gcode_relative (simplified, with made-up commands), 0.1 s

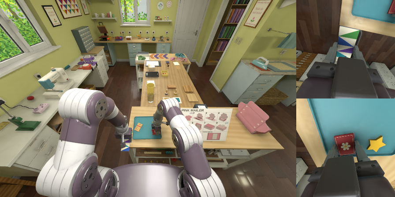R 468 -74 19, 0 0 -100, 98 17 0, 55. L 310 149 203, -1 1 -100, 0 -100 -1, 51. Base. Camera 25 1 873, 72 0 -70, 0 -100 0

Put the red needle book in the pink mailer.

T1 G91 G1 X0.0 Y0.3 Z1.2 A0.0 B0.2 C0.0 S45.7
T2 G91 G1 X0.0 Y0.0 Z0.0 A0.0 B0.0 C0.0 S25.9
